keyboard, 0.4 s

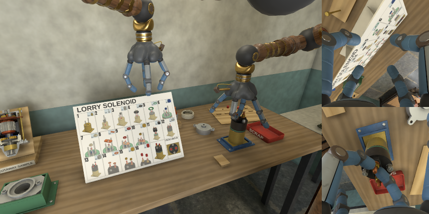R 339 421 747, 0 100 -1, 64 0 77, 9, tips 0 -14 162, 122 0 175, -1 14 163, -125 0 173. L -63 250 713, 0 100 0, 99 0 16, 83, tips 0 51 179, 52 0 179, 0 -51 178, -52 0 179. Base. Camera 569, -1 43 90, 100 3 0

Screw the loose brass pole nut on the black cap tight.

R> s1 q29 z5 thumb 0 -13 8 index 4 0 -2 middle -2 19 13 ring 2 0 1
